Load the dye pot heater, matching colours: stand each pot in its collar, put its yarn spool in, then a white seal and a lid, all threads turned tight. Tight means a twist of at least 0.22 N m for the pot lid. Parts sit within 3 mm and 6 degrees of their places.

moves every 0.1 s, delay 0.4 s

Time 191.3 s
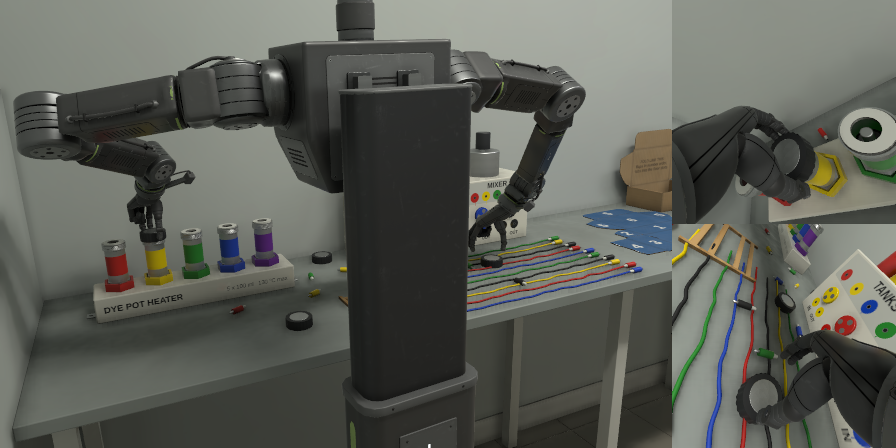C516 R598620605500600500401500514067t513500604i520579605m505579605r492533555l482533550e619518560 L388587562500600499563500422062t513498604i520424606m505423605r492466555l482467550e381517475

hold
hold
R499500498 L499500498
hold
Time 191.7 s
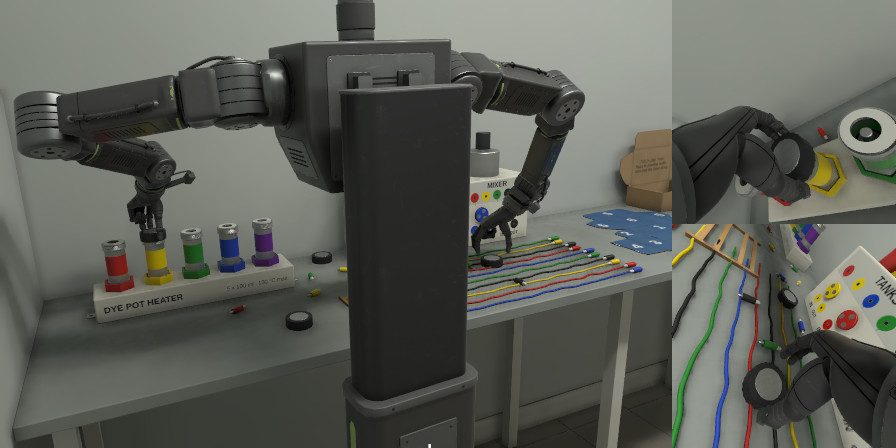C516 R600621606500600500401500514067t513500604i520579605m505579605r492533555l482533550e619520560 L388587562500600499563500422062t513498604i520424606m505423605r492466555l482467550e381517475

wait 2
R499503500 L499500499500504499500t500498500i499499500m500501500
R499508499 L499500499501507499500t500492500i499505500m500507500
R499513499 L499499498501509499500t500488500i500510500m500512500
R499515498 L499499498501511500500t500494500
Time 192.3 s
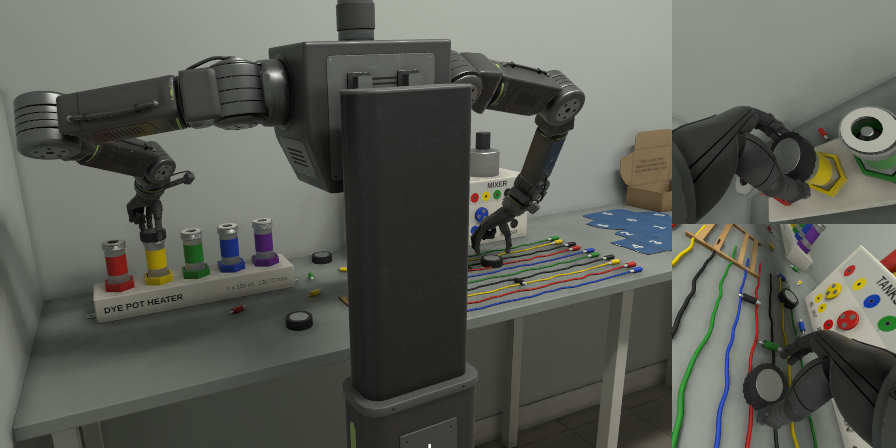C516 R600621605500600500401500514067t513500604i520579605m505579605r492533555l482533550e619520560 L388587562500600499563500422062t513498604i520424606m505423605r492466555l482467550e381517475

R500514499 L500499498500515500500t500497500i500498499m500501499
R500511498 L500500499500521500500t500489500i499500500m500503499r500500499l500500499
R501507498 L501500498499533500500t500481499i499504500m500506499r500500497l501500498
L501500498500545499500t500480498i499508500m500509498
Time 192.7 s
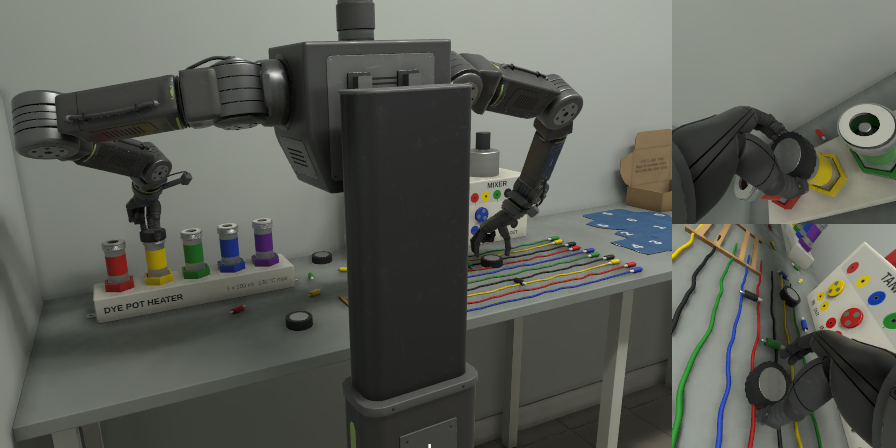C516 R600624606500600500401500514067t513500604i520579605m505579605r492533555l482533550e618522560 L388587562501600500557500418054t513494604i520428606m505428606r492466555l482467550e381517474

R500500499 L500500498500552499500i500510500m500511498l501499498
L498500499501553500500m500512498r500500498l501500498
L498500500501553500500r500500498l500500498
L499500500501557500500i499510500r500500498l500500498
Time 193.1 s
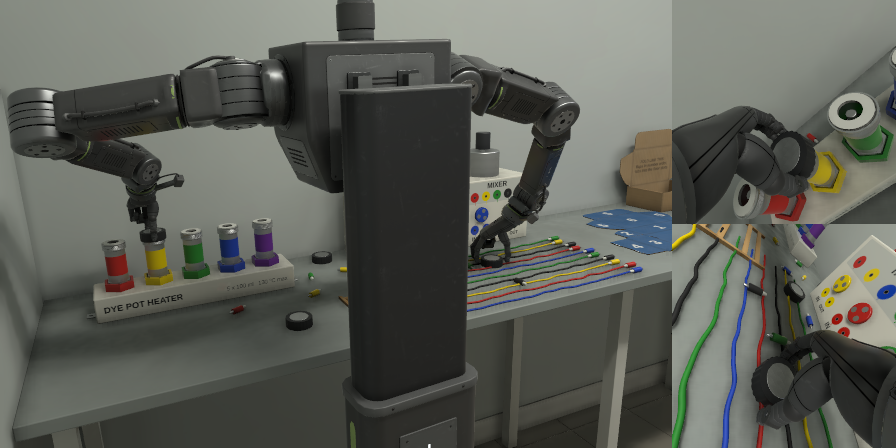C516 R600628605500600500401500514067t513500604i520579605m505579605r492533555l482533550e617526561 L388587562500600499531499405053t513492605i520426606m505427605r492466553l482467548e381516471

L501499500501562499500
L501499499501566499500t499483498r500500498l500500498e503511541
L501499499501568499500
L501500499500568499500
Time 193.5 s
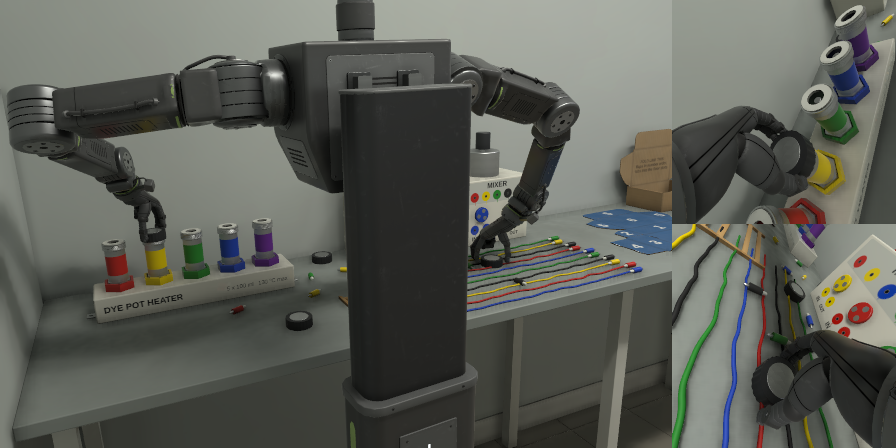C516 R600628606500600500401500514067t513500604i520579605m505579605r492533555l482533550e617526561 L387587562500600498471498404052t514491605i520426606m505427605r492466551l482467546e381514472

L502500499500563499500r500499499l500499499e512502558
L502499499500544499500
hold
L500499498
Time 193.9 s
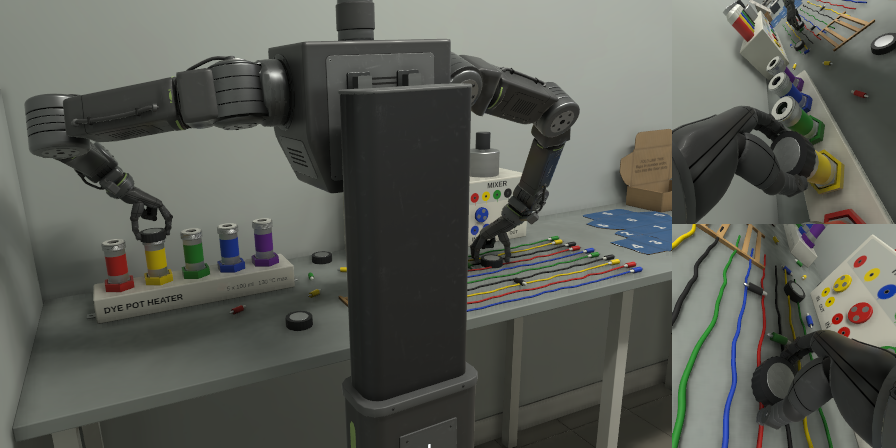C516 R600628606500600500401500514067t513500604i520579605m505579605r492533555l482533550e617526561 L387587562499600499413499450052t513492605i520427606m505427605r492466549l482467544e382518483

Lt499481498i499508500m501510499r500499499l500499499
hold
Rt500503500i500499500 Lt500482498i500507500m501509499
Rt500508500i500493500m500494500 Lt500491500i500504500m500505499
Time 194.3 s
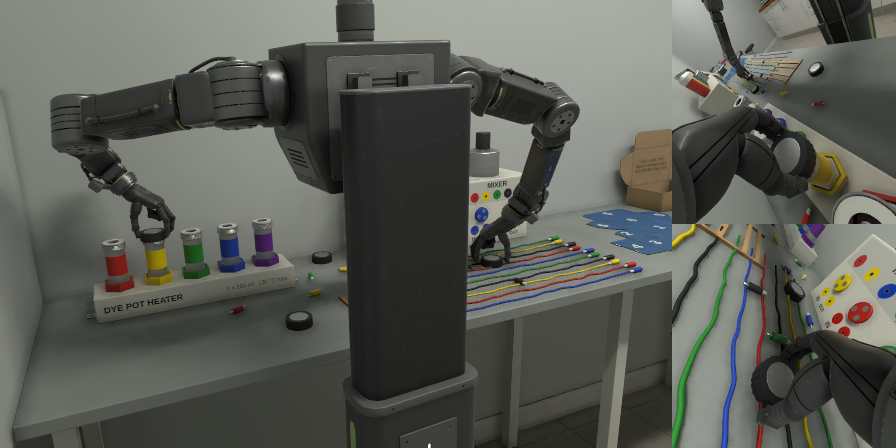C516 R600628606500600500401500514067t513500604i520579605m505579605r492533555l482533550e617526560 L388587562500600500400500495052t513493605i520428606m505428605r492465548l482466543e384519497

Rt500513500i500488500m500488500 Lt501500500i499500500m499500500r500501501l500501501
Rt500512500i500488500m500488500 Lt501501500i500499500m499499500
Rt500502500i500499500m500499500 Lt501501500i500498500m500498500
Rt500510500i499498500m500500499r500500499l500500499 Lt500502500i500498500m500498500
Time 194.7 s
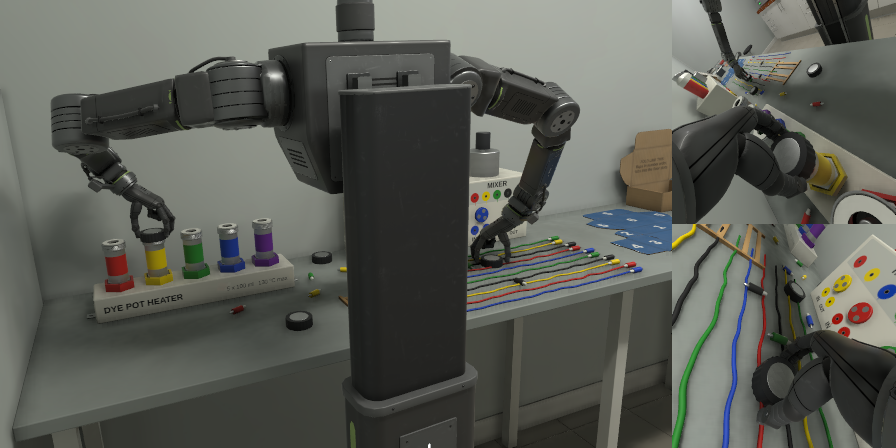C516 R600628605500600500401500514065t513501604i520578605m505579605r492533555l482533550e617526560 L388587562500600500400500496052t512493605i520427606m505428606r492465547l482465542e384518498

Rt501518499i499495500m500497499r500500498l500500498 Lt500503500i500497500m500497500
Rt501521498i499491500m500493499r500500497l501500498 Li500498500
Rt501518498i499490500m500491499l501500498 Lt500502500i500500499r500500502l500500501
R499494499t501519498i499488500m500490499r500500498l501500498 L500500499500498500500m501499500r500502502l500500503
R498487499i499488499r500500498l500500498 L500500499500494500500i500500499r500501505l501501503
